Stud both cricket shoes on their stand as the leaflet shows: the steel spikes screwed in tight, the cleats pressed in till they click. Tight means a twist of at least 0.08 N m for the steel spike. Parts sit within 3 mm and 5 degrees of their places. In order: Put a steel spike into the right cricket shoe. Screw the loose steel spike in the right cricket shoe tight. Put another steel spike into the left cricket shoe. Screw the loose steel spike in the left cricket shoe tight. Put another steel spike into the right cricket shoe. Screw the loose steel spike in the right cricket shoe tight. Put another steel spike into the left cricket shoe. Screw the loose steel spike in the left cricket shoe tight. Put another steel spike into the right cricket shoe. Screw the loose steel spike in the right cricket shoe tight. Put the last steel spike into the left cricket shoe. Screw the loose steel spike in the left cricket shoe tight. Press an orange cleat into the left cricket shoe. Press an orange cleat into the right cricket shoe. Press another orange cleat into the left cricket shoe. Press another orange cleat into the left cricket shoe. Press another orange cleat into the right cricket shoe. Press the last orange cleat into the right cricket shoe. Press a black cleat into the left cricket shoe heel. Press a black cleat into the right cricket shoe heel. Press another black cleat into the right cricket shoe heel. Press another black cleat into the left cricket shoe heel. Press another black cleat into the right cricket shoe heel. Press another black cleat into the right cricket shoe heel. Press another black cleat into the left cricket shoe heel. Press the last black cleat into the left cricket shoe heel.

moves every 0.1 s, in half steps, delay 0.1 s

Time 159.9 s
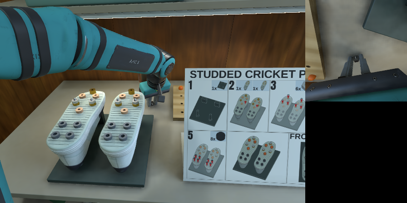C534 R494614426485593532409500458020

R498496499
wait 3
R499488497
R499478497
R499474497494500495500
R499480497484500492500
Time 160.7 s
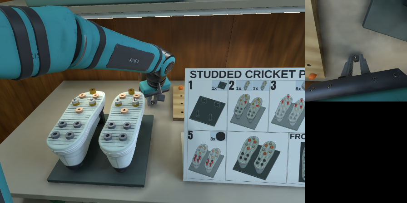C534 R494612426485593532409500458020

R499486497475500488500
R499488497469500486500
R499490497466500484500
R499494497464500483500
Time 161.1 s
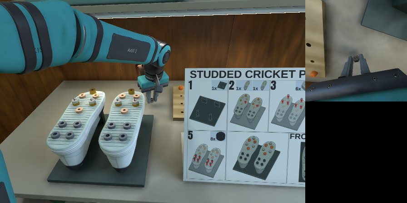C534 R494609426491598519409500458020

R500498496464500483500
R500496496462500482500
R500496496462500482500
R499496497462500482500
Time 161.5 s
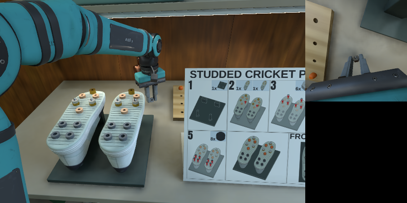C534 R494609426502600495409500458020

R499498497464500483500
R499496497466500484500
R500498496467500485500
R500496496473500487500
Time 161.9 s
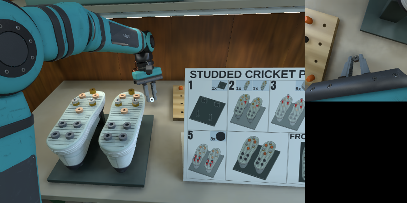C534 R494609425513595471409500458020

R497496497478500490500
R497496497485500493500
hold
hold
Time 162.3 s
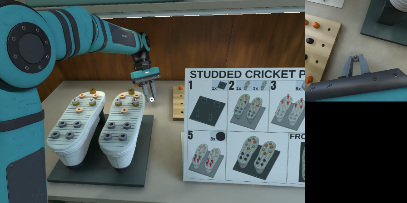C534 R494609425520588457409500458020

R499496497
hold
hold
R501506498
R501514498
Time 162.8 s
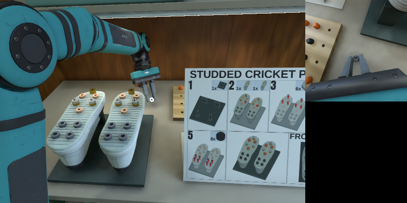C534 R494609425520588456409500458020

R499516497498500499500
R499514497
R499510497
R499508497
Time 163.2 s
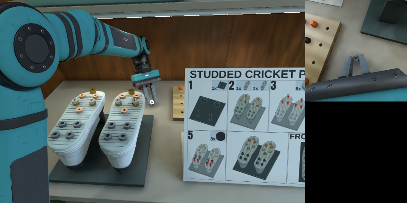C534 R494612425520587456409500458020

R498504499
R498502499502500501511
hold
hold
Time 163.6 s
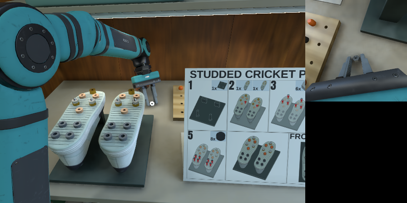C534 R494613425520588456409500458031

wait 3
R497490501
R495480506
R492470512
R491468514
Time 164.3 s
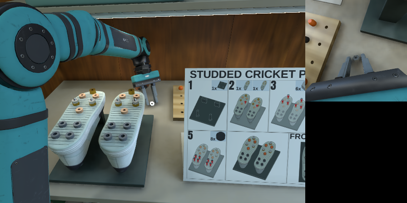C534 R494612425520588456409500458031

R494478508
hold
hold
hold
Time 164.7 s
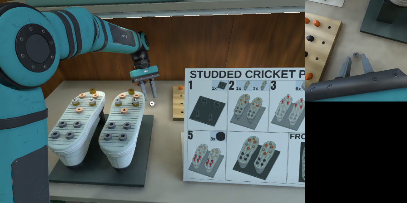C534 R493608428520588456409500458031

R495496496503500499500
R489494495510498498500
R482490492518498499500
R477486487526498501500
R480488486533498505500
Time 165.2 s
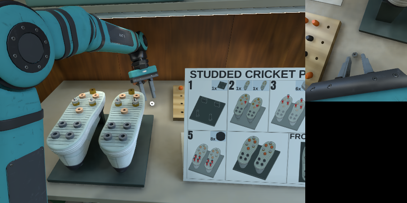C534 R491608427521590461410503457031

R488490488538496509500
R498492490540498514500
R506494492540498519500
R512496494539498521500
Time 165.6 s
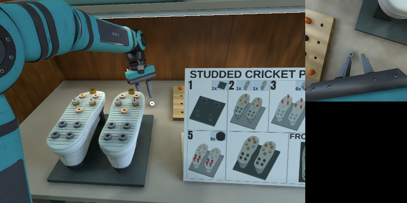C534 R489606425516597483410508457031

R513496495536498522500
R515496496536500522500
R515494496536500522500
R515496496536498521500
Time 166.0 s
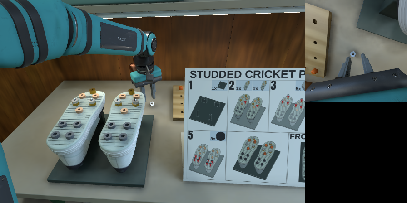C534 R492606425502600507409505458031

R513498495536498521500
R512500492536500521500
R509500491537500520500
R505498489537500519500
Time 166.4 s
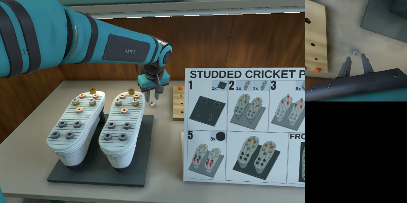C534 R494606424488595530409502458031

R502502490537500519500
R502504492534500518500
R501506494529500513500
R499506497522500510500
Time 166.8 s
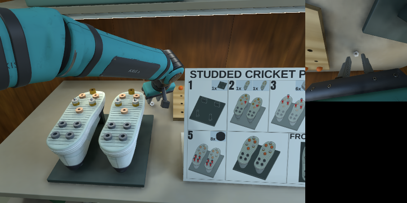C534 R495607422477582551409500458031

R498506499516500507500
hold
hold
hold
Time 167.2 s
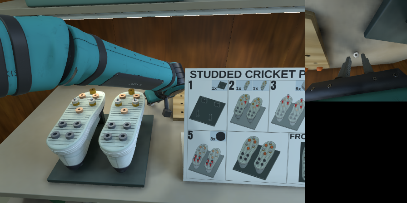C534 R495609422472575561409500458031

R495504502
R492512507
R490516513
R492514514
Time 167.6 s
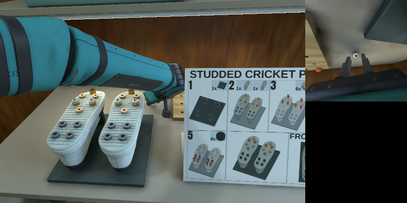C534 R495610423472575561409500458031

R493510510
R496506505
R497504501
hold
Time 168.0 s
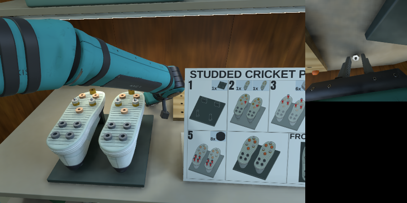C534 R494612426472575561409500458031

hold
R498498499
R498496499500500500481
hold
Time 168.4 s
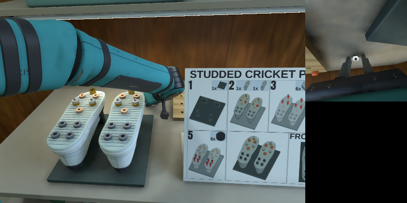C534 R494613426472575561409500458031

hold
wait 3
R499488497
R499478497
R499464497498498499500
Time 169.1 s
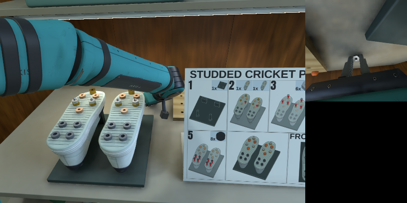C534 R494613426472575561409500458020

R499456497492498499500
R491442500483498499500
R480430504476498495500
R463426498472498494500
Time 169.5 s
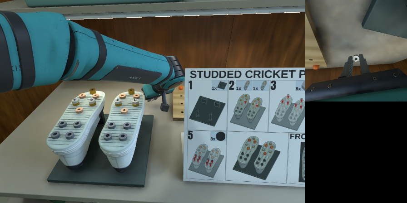C534 R493605426472578556409498458020

R451428486473498492500
R435432469474500490500
R424436460475500488500
R416438449476500486500
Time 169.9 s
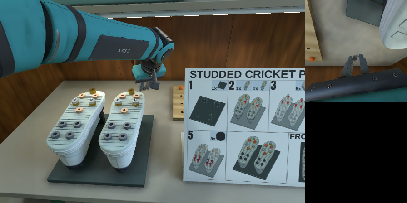C534 R485592424476588541410496457020

R414442447475498486500
R413444444475498486500
R413446444477500487500
R412450443477500487500
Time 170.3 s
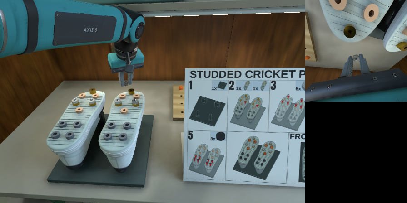C534 R469581414485595526409497458020

R412454444475500486500
R418466449477498487500
R428478456478500490500
R445490466484500492500
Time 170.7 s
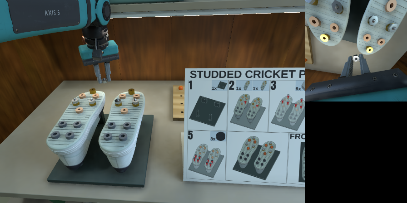C534 R453572404495599512409500458020

R460498477489500495500
R477502487
hold
hold
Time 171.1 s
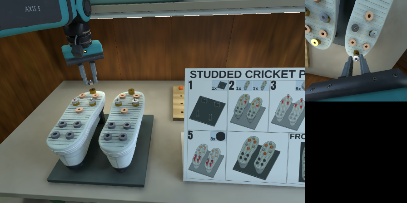C534 R444572400499600504409501458020

hold
R501506498
R501512498
R501516498
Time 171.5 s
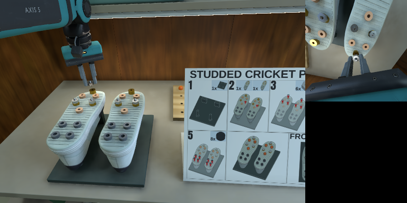C534 R444573399499600503409500458020

R500514500
R498512499500500500500
R499510497
R499508497
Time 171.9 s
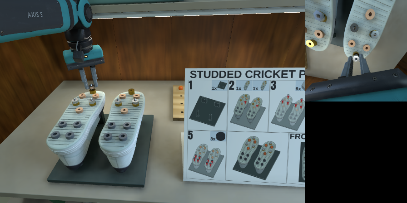C534 R444576400499600503409500458020

R499506497
hold
hold
R499500497499500502510
R499500497499500502507
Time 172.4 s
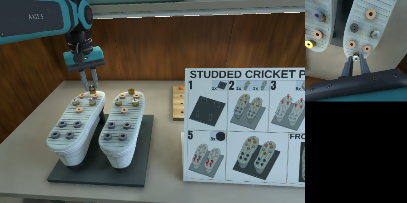C534 R444577400499600503409500458020

R499498497500500500500
R499496497
R499496497496494498500
R501500498493482497500
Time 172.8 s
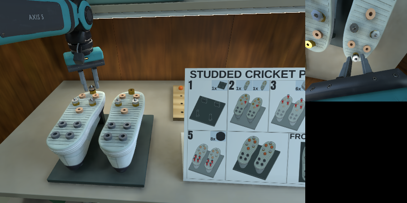C534 R444577399499600503409500458027

R501500498495448497500
R499500497499414497500
R499498497500392500500
R500498497500386500500
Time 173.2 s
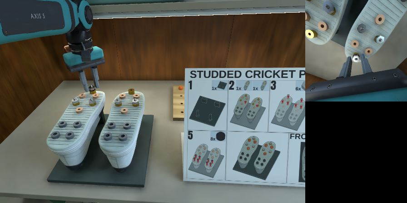C534 R444577399500600500426500433027

R500498500500386500500
R499498498500386500500
R499498498500386500500
R500498498500394500500
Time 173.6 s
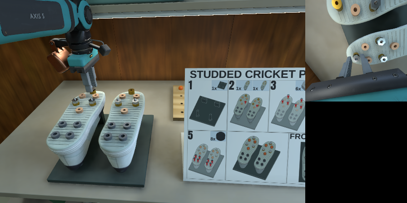C534 R444577399500600500493500400027

R500498498500428500500
hold
hold
hold
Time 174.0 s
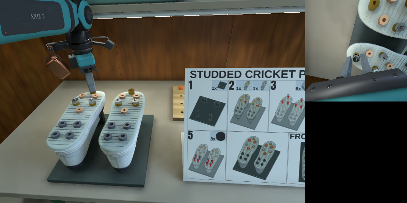C534 R444577399500600500542500409027

R499496497500546500485
R499496497500592500500
R499498497500620500500
R498498498500624500500
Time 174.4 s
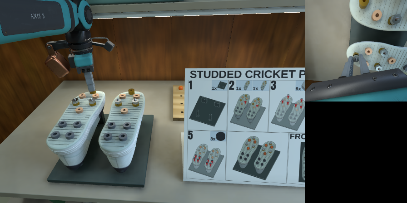C534 R444577399500600500516500401018

R500498498500624500500
R500498498500624500493
R499498498500624500504
R499498498500622500500
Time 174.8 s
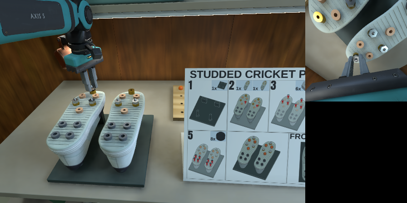C534 R444577399500600500439500421018

R500498497500622500500
R499498497500624500500
R499498497500624500500
R498498498500624500500
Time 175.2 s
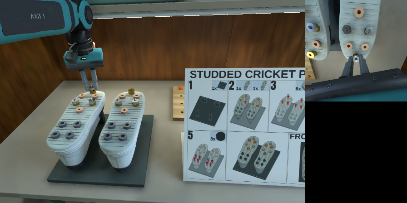C534 R444577399500600500400500491018

R498498498500624500500
R499498498500624500500
R499498498500624500500
R499498499500624500500
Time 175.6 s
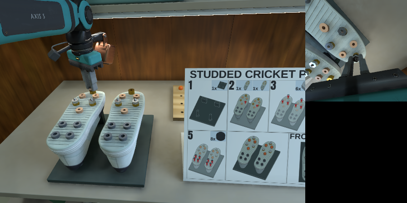C534 R444577399500600500426500567018

R498498499500624500500
R499498497500622500500
R498498498500622500500
R498498498500624500500
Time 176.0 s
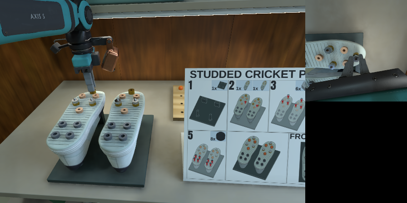C534 R444577399500600500499500600018

R498500498500624500500
R497500499500624500500
R499500498500624500500
R499500499500616500500
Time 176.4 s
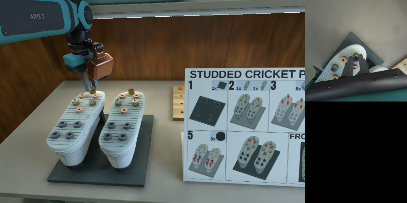C534 R444577399500600500572500569018

R498500499500578500500
hold
hold
hold
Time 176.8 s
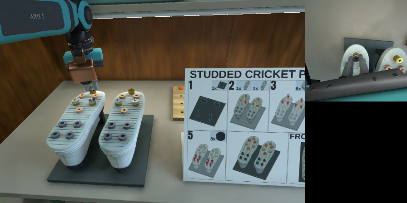C534 R444577399500600500598500521018

R498498498500500500500
hold
hold
hold
R498498498500500500500
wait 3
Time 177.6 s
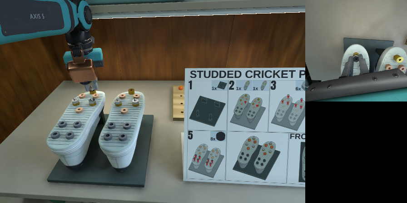C534 R444577399501600500598499520018

R498498498500492500510
R498498498500458500509
R500498498500420502500
R501498498499394502500
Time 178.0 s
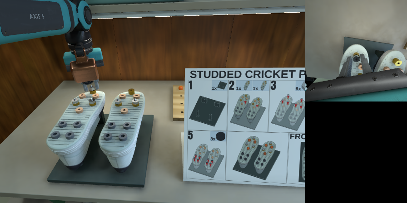C534 R444577399501600500593500536027

R500498500502384501500
R498498499503380500500
R499498499501378499500
R499498498500378500500
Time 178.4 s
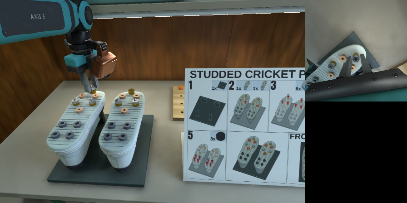C534 R444577399500600500542500591027

R499498498500378500500
R500498498500380500500
R500498496502380500500
R499498498502380501500
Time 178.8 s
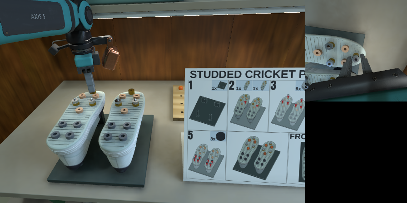C534 R444577400500600500464500593027

R499498497500378500500
R500498497501378498500
R500498497500378500500
R501496497500380500500
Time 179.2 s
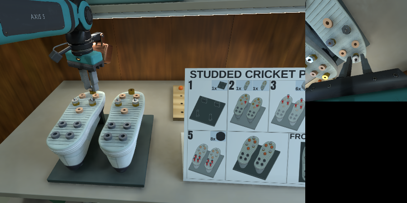C534 R444578399500600500407500538027

R499498498500380500500
R500498498500380500500
R500498498500378502500
R501498498499378502500
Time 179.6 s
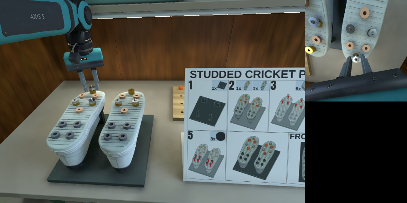C534 R444577399500600500408500460027

R499498497502380501500
R498498499500380500500
R499496498500380500500
R500498500500378500500
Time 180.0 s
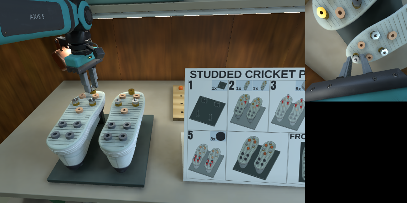C534 R444577399500600500466500406027

R500498498500378500500
R500498498500380500500
R500498498500382500500
R501498498500416500500
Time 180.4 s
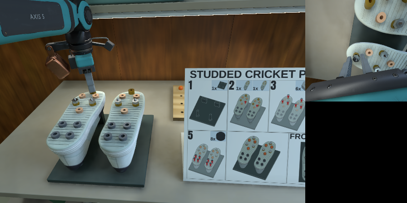C534 R444577399500600500544500410027

R499498497500458500500
hold
hold
hold
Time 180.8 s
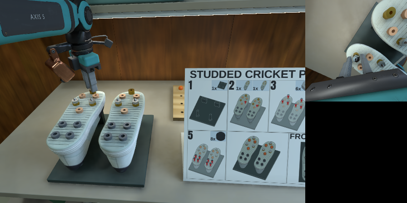C534 R444578399500600500567500426027

R500498497500546500486
R500498497500590500500
R498498499500618500500
R499498497500620500500
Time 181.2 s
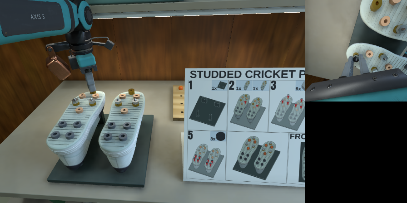C534 R444578399500600500536500407018

R501498498500620500493
R500498498500622500504
R500498498500622500500
R499496498500622500500
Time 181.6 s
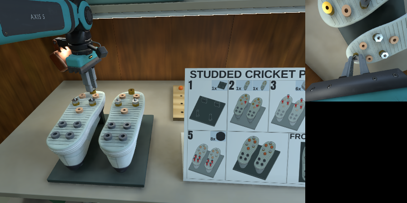C534 R444578399500600500458500409018

R499496498500620500500
R500496497500620500500
R500496497500620500500
R499496497500622500500
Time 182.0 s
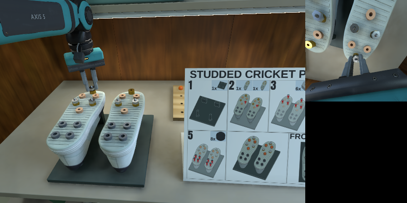C534 R444578399500600500405500468018

R499496498500622500500
R498496498500622500500
R500496498500620500500
R499496498500620500500
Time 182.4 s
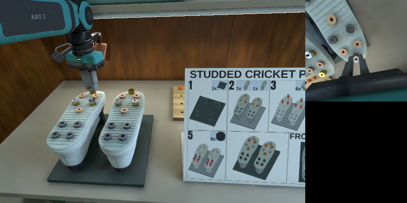C534 R444578399500600500411500546018

R499496498500620500500
R499496499500622500500
R498496499500622500500
R499496497500622500500
